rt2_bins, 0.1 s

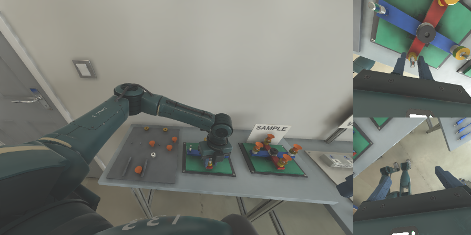R 331 -279 258, 0 0 -100, 0 -100 0, 110. L 417 25 54, 0 0 -100, 55 -84 0, 30. Base. Camera 108 36 505, 72 33 -61, 42 -91 0

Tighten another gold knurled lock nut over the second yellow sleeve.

0 128 128 128 128 128 128 0 128 128 132 128 128 128 186 128 128 128
